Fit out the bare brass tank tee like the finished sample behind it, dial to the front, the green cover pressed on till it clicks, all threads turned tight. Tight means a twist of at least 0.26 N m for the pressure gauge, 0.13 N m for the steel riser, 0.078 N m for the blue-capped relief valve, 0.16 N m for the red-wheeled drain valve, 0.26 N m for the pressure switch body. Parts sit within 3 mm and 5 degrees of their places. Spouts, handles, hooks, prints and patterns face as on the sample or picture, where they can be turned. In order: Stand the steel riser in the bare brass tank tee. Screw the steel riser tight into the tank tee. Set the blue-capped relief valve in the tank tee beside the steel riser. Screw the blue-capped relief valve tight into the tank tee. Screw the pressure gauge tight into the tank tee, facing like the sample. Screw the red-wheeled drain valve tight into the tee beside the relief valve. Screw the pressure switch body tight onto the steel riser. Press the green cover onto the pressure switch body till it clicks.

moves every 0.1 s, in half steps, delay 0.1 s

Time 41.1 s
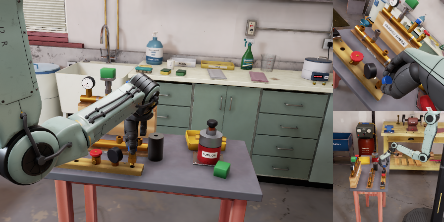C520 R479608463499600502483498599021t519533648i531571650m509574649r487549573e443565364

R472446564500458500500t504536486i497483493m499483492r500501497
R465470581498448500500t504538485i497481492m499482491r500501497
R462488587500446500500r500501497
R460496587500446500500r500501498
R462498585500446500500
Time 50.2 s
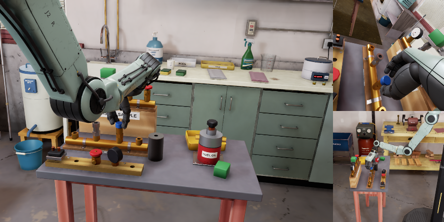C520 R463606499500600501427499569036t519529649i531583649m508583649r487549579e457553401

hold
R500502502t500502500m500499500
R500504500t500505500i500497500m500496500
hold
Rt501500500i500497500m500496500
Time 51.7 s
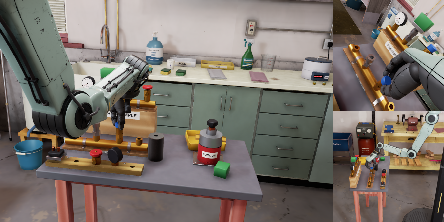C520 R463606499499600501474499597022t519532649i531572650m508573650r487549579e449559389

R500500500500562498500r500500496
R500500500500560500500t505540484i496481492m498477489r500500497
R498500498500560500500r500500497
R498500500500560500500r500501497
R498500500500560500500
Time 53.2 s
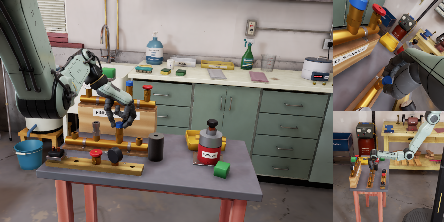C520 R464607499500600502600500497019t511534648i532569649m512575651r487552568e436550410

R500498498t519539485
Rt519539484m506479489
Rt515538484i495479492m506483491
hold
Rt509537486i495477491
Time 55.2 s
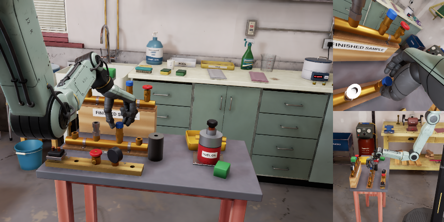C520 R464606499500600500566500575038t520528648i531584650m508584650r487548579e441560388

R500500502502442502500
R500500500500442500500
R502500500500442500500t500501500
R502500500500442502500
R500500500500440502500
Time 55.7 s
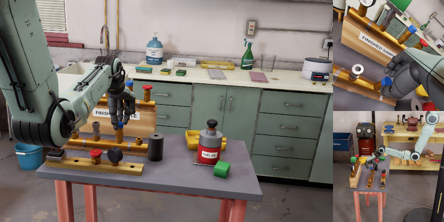C520 R464607499501600500516500599037t519528649i531584650m508584650r487548580e445560386

R500500502500440502500
R500500500500440502500t500502499
R500500500500436502500
R500500500500434502500
R500498502500442502500t499502500
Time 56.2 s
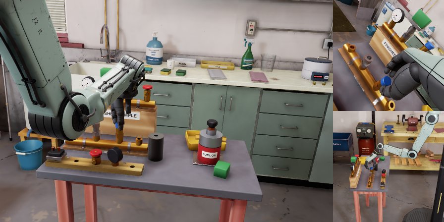C520 R464607499500600501458499591037t520528648i531584650m508584650r487548580e452557394

R500498502498466500500
hold
hold
R498500500500500502500
R500500500
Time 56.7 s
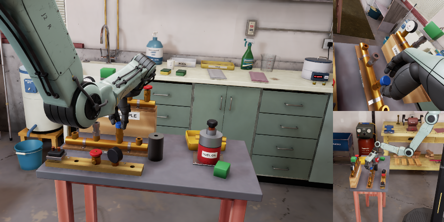C520 R464606500500600501440500580037t519528649i531584650m508584650r487548580e455555398

Rt501501500i500497500m500497500
Ri500495500m500495500
R498502500i500495500m500495500
Ri500495500m500495500
Ri500495500m500495500
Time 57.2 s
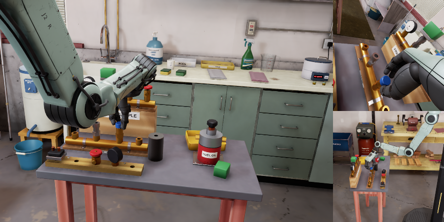C520 R464607500500600501440499580032t519528649i531579650m508579650r487548580e455555398

Rt500501500i500495500m500495500
R500500500500504500500i500495500m500495500
R500500500500512500500i500495500m500495500
R500500500500522500500i500494500m500495500
R500500500500536500500i500499500m500495500
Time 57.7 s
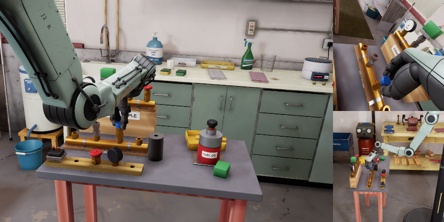C520 R464607500500600501445499584025t519528649i531572650m508572650r487548580e453556396

R500500500500548500500m500495500
R500500500500556500500t501506499i499496499m500499499
R500500500500560498500t502522495i498488496m500492495r500500498
R500500498500562498500t504536489i497482494m499485492r500500496
R500500500500560500500t507543484i496480492m499481490
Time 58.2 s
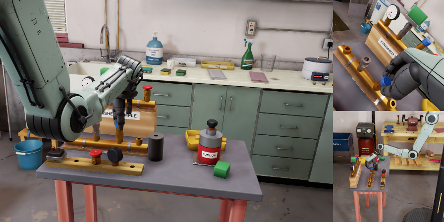C520 R464607500500600500491500600021t516529649i531569650m508569650r487548579e447560387

R500500500500558500500t510541485r500500496
R500500500500558498500t513542484i496481492m498479489r500500497
R500498500500558498500t516542485m495478489r500500497
R500498498500560500500t519542484m494477488r500501497
R498498498500562500500
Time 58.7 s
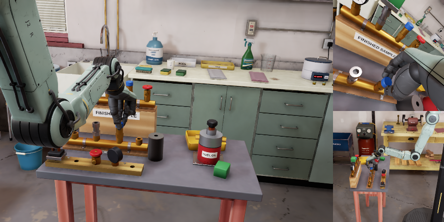C520 R464607500499600501549499587016t505533647i533564649m513571650r487549572e442561386

R498498498498562498500t525540485m494474486r500501497
R500498500500484500500t528538485m500477487r500501497
Rt530537486i493481491m502480489r500501497
hold
Rt526538485i491476489m501482490r500502498
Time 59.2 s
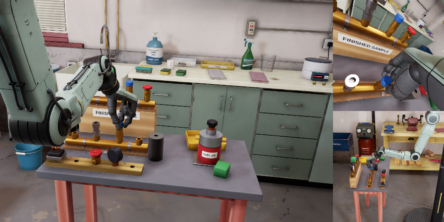C520 R465607499499600502553499585012t510535647i535568650m504565648r487550568e442561385

Rt525538484i491474488m503487493
R496502504500500500500i489474487m503491495
R494502504t524539483i488473486
hold
hold
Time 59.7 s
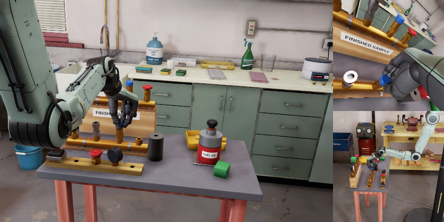C520 R466607498499600502553499585012t514535647i531572651m506560646r487552567e442561385

R489500509500498500500t516530490i496476490m501494497
R487500511t507510498i499491497m500498499
R487498511500494502500t500499500i501500500m500501500
R485498511500490502500i500501500
R487496509500490500500m500501500
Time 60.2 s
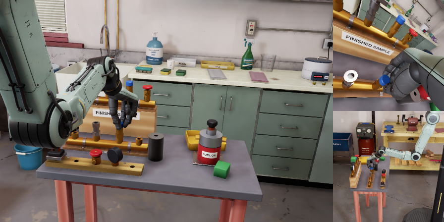C520 R466607498499600501550499587015t513533648i531574652m506561646r487552567e442561385

R487492509500486500500t501500500i500501500m500502500
R487490509500474502500t502498500i499503500m500504500
R487488509502460502500t504495500i499507499m500512501r500498504
R488490505500450500500t507494501i499509499m501518501r500498506
R492490501498442500500t508494501i500508499m501520501r500499506
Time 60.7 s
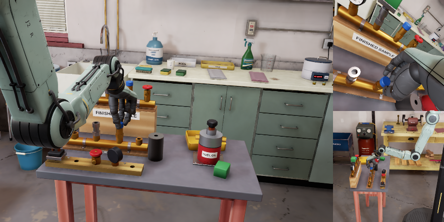C520 R464605500499600501527499596028t514528648i531579651m506571648r487551569e444561385

R500490500498440500500t506496500i500504499m502514501r500499507
R502490500500438500500t501500500m502503501r500499506
R500490498500438502500t499503500m501497501r500498505
R498490500500448502500t498504500r500499503
R498494500500460500500
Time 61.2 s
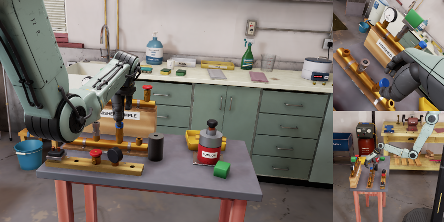C520 R463603499500600500472500596040t520525649i530584650m508585650r487549578e450558392

R498496500498478500500t500502500i500499500
R500498500498492500500
R500500500500498500500
R498500498
hold
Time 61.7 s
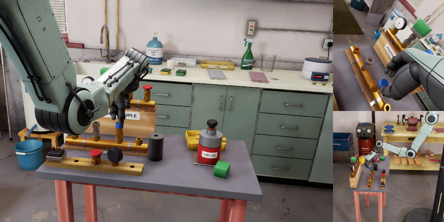C520 R463602499500600500458500591037t519528649i530583650m508584650r487549579e451557394

R498498500t500498500i500502500m500502500
R500488496500504500500t500495500i500506500m500505500
R501476490500510500500m500505500
R502482472500524500500
R503494452500538500500
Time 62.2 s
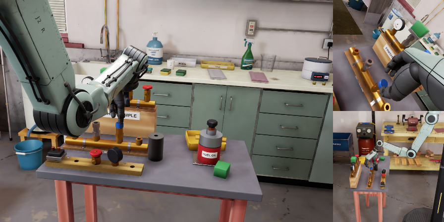C520 R463599498500600500464500593046t519524649i530589650m508588650r487549579e450559390

R502504438500548500500
R503506434500554498500
R503508434498554498500
R503508434498554500500
R503510434500556500500
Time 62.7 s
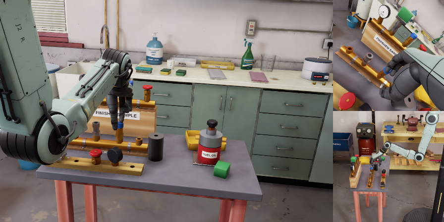C520 R464600481500600500511500599047t519523649i530589650m508589650r487549579e441564368

R504510436500554498500
R504516440498548498500
R503524450498542500500
R502530470498526500500
R501532488500510498500
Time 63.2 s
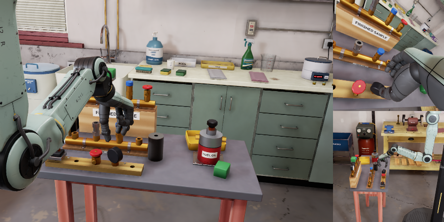C520 R465604465500600500553500585047t519523649i530589650m508589650r487549579e437565354

R500522498
R500508500498500500500
R500500500
hold
hold
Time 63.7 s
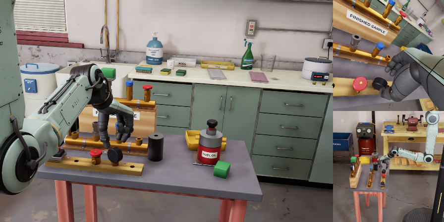C520 R465608464500600499555500583047t519523649i530589650m508589650r487549579e437565353

hold
R500480502500498500500t500497500i500502500m500503500
R501462508500494500500i500503500
R500460526500478500500m500503500
R499468544500460500500
R498482556500450500500
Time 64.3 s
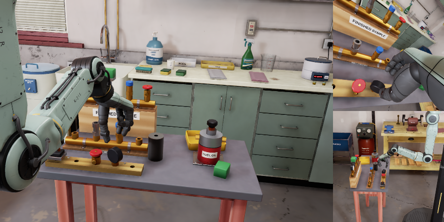C520 R464600469500600499541500591053t519520649i531592650m508592650r487549579e439565359

R498494560500444502500
R498500562500444502500
R500500562500444500500
R498500562502442500500
R498500560502444502500
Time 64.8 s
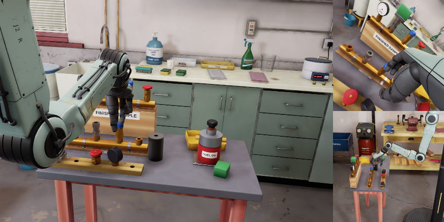C520 R464599486501600499488501599053t519520649i531592650m508592650r487549579e445563378

R498500556500448502500
R499500550500454502500
R498500536500466502500
R500500522500480500500
R501498510502490500500
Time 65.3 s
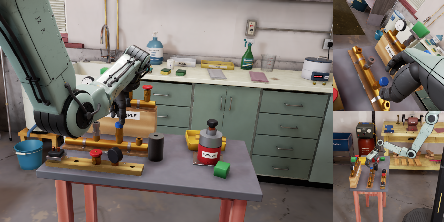C520 R464600498500600499453501588053t519520649i531592650m508592650r487549579e452556395

hold
hold
R500500500
R500502500t500502500i500499500m500498500
R500510500t500506500i500495500m500495500
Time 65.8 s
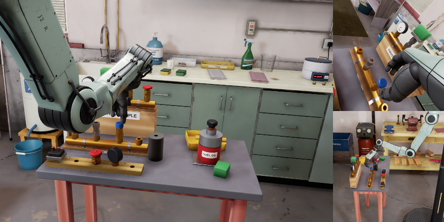C520 R464599498500600500451500587053t519521649i531592650m508592650r487549579e453556395

R500516500m500495500
R500522500500502500500i500495500m500495500
R500524500t500504500i500496500m500495500
R500522500i500496500m500495500
R500518500t500504500i500496500m500495500
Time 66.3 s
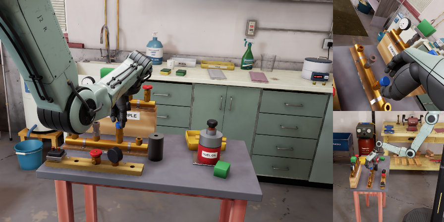C520 R464605499500600500452500588038t519528649i530585650m508584650r487549579e452557395

R500514498t500504500i500496500m500495500
R500508500t500504500i500496500m500495500
Rt500504500i500496500m500495500
Rt500504500i500496500m500495500
Rt500499500i500496500m500495500
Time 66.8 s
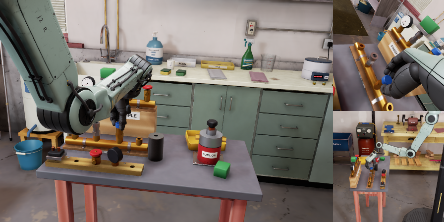C520 R464607498500600500452500588027t520532649i530579650m508576650r487549579e452557394

Ri500496500m500494500
Ri500495500m500500499
Ri500495500
Ri500495500m500501499
R500500498t501515497i499495498m500492498r500500499
Rt502524493i498490496m500487496r500500496
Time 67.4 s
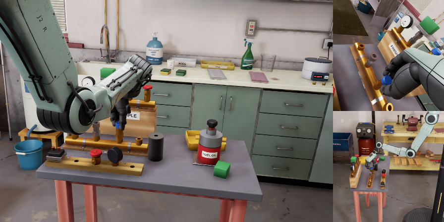C520 R463607499500600500452500588024t519531649i531573650m508575650r487549579e452557394

Rt502521494i498491496
Rt502524493i498489496m499487495r500500496
Rt503527491i498487495m499486494r500500497
Rr500500497
Rt503529490m499485493r500501497
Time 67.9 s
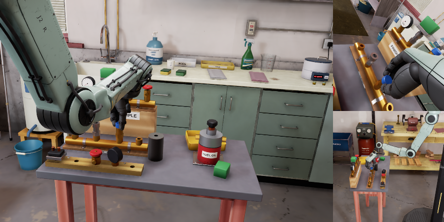C520 R464607499500600500452500588021t519533648i531573649m508573650r487549573e452557394

Rt503527492i498488496m499486494r500501497
Rr500501497
Rt503529490i498487495m499485493r500501497
Rt504533488i497485494m499483492
R500500500500504500500t504536486i497483493m499481491r500501498
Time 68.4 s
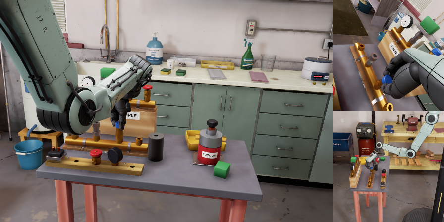C520 R464607498500600500452500588020t519534648i530573649m507573650r487550569e452557394

R500500500500506500500t504538485i497482493m500480491r500502498
R500500500500508500500
R500500500500508500500
R500500500500506500500t504531489i497486495m498483492
R500500500500510500500t503526491i497489496m498485493
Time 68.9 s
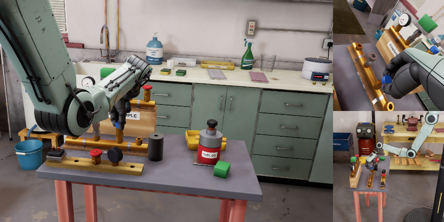C520 R464607499500600500457500590020t519534648i531572649m509573650r487552567e451557393

R500500500500526500500t504528490i497488495m498484492
R500500500500540500500t504532488i497485494m499482491
R500500500500536500500t504531489i498486495m499483492
R502498500500526500500t506532488m499482491
R502498500500522500500t509536486i497485494m498479490
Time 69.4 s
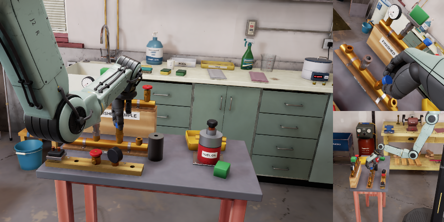C520 R463607498500600500483500598020t515534648i531572649m509575650r487552567e448560388

R502498500500520500500t510537485i497484494m498478489
R502498500500518498500t511538485i497485494
R504498500500520498500t513538485m497477489
R504498500500520500500
R500500500500494500500
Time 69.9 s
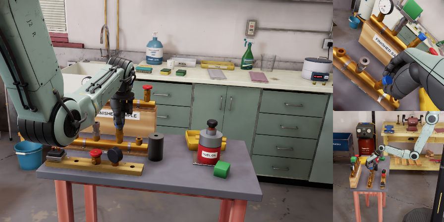C520 R463607498500600500500500600018t513535648i532571649m505573649r487552567e446560386

hold
Rt515537485i496485494m502480490
hold
hold
R500500500500496500500t508522494i497491497m502489495
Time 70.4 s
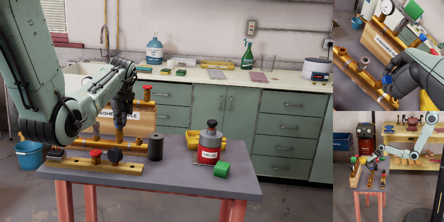C520 R464607498500600500493500600018t515535648i532572649m504572649r487552567e447560387

R500500500500492500500t501502500i500499500m500499500
R500498500500486500500t500499500i501500500m499500500
R498498500500482500500i500500499m499501500
R500496500500480500500t500500499i500500499
R500492500500482500500i499501500m500501500
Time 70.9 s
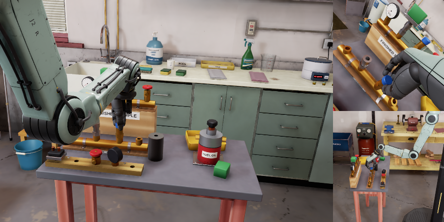C520 R464607499500600500479500598023t515532648i532574649m504574650r487552567e448559388

R500480500500488500500t500497499i500504500m500504499
R500468496498498500500t502494500i500511500m501509500r500498505
R501464482498512500500t503491501i499513501m503513500r500498506
R502470464500526500500t503493501i499511501m503512501r500499506
R500484444500540500500t502496501m503507501r500499507
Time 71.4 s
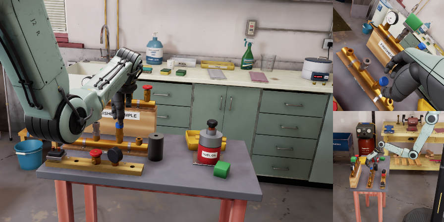C520 R464599495500600500483500599044t518524648i531587650m506586650r487550573e447560386

R501494430500550500500m502503500r500499506
R503500424500552500500t501500500r500498505
R503502426500554500500
R503504426498554500500i499501500
R503506428498552498500r500500501
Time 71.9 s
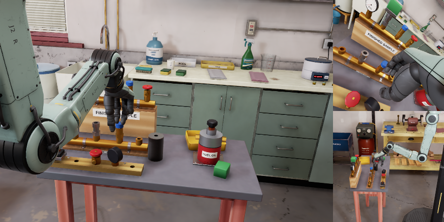C520 R464599475499600500532500595047t519523648i531589650m508589650r487548579e440565364

R502522438498544498500
R501538454498534500500
R502542476498518500500
R501536492
R500520500
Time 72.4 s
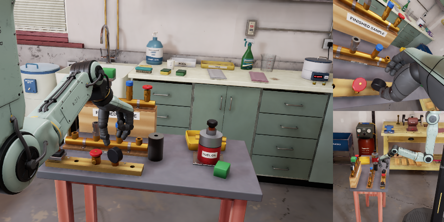C520 R465607464500600500555500584048t519523648i530590650m508589650r487548580e437565353

R500506500500500500500
hold
hold
R500512500t500501500i500498500m500498500
R500524500t500505500i500495500m500495500
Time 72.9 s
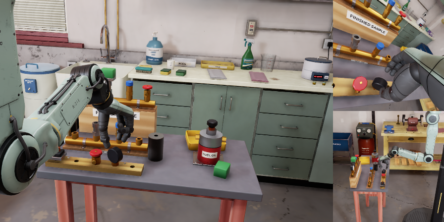C520 R465608464500600500555500583047t519523648i530589650m508589650r487548580e437565353

R500530500
R500532498i500495500m500495500
R500530498t500503500i500495500m500495500
R500524498t500503500i500495500m500495500
R500518500t500504500i500495500m500495500
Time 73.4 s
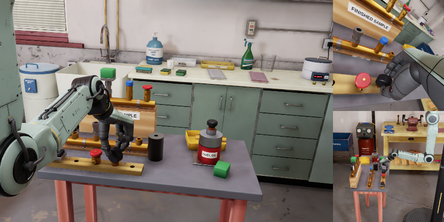C520 R465616464500600500555500584033t519529648i530581650m508581650r487548580e437565352

R500510502t500504500i500495500m500495500
R500504502t500504500i500495500m500495500
Rt500504500i500495500m500495500
Rt500504500i500495500m500495500
Rt500501500i500494500m500495500
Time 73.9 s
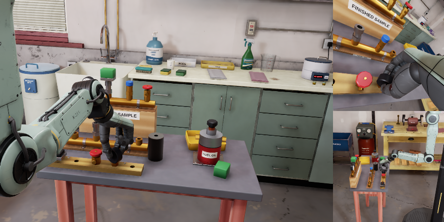C520 R465618464500600500555500584022t519533649i531574650m508574650r487548580e437565352

Rt501507498i500496498m500497498r500500499
Rt502523493i499490496m499491495r500500497
Rt504538485i497485493m499486492r500500496
Rt504539484i497483493m499483492
Rt505538484i497481493m499482492r500500496
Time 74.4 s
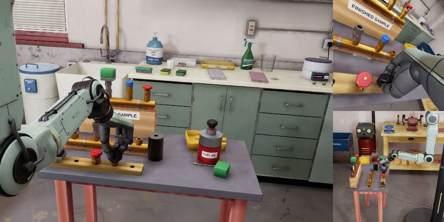C520 R465618464500600500555500584018t520536648i530573650m508573649r487548576e437565352

R500496500
R500482500r500500497
R500462500t504537485m499481491r500501497
R494436504500498500500
R483420515500494500500r500501497
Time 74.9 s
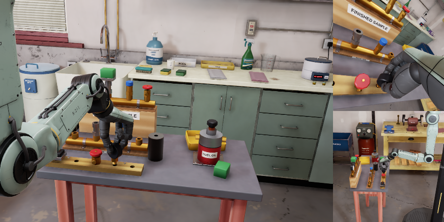C520 R465610465500600500555500584018t520536648i531573650m508573650r487549571e437565353

R460422535500484500500
R438438554498476500500r500501497
R425464569498470500500
R415486576500466500500
R413498576500464500500r500501499
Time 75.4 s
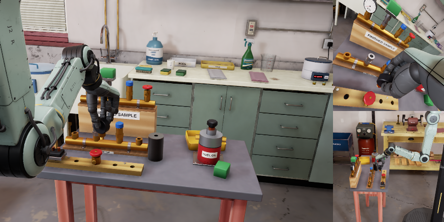C520 R448596479501600500534500594018t520536648i531573650m509573650r487551568e438565367

R413500576500464502500
R413500576500464502500
R415502576502466502500
R424514567502470502500
R440528554502474502500
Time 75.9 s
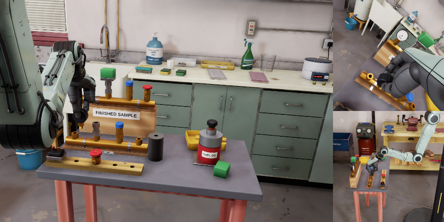C520 R425598499501600499503501600018t520536648i531573650m509573650r487551567e435561386

R466536530502484502500
R489534509
R500522500
hold
hold
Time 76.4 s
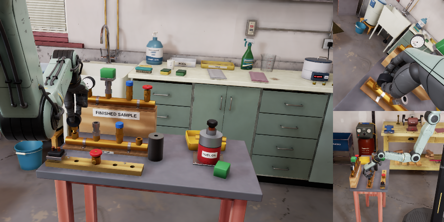C520 R420604503500600500496500600018t520536648i531573650m509573650r487551567e434560389

hold
hold
R500502500500498500500
R500504500
R500506502
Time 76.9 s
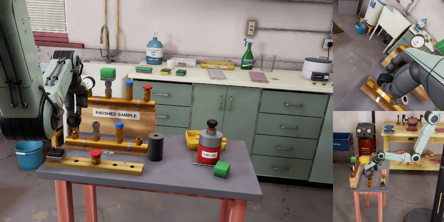C520 R420605503500600500495500600018t520536648i531573650m509573650r487551567e435560389

R500510502
R500510500
R500510498
R500510500
R500510500
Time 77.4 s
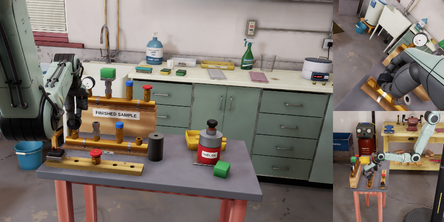C520 R420607504500600500495500600018t520536648i531573650m509573650r487551567e435560389

R500514500t505537485
R500502502500500500500
hold
hold
R500502500
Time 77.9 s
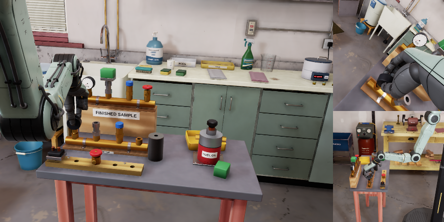C520 R420607504500600501495499600018t520536648i531572650m509573649r487551567e435560388

hold
hold
R500504500498504500500
R500504500498512500500
R500504500500526500500
R500504500500540500500
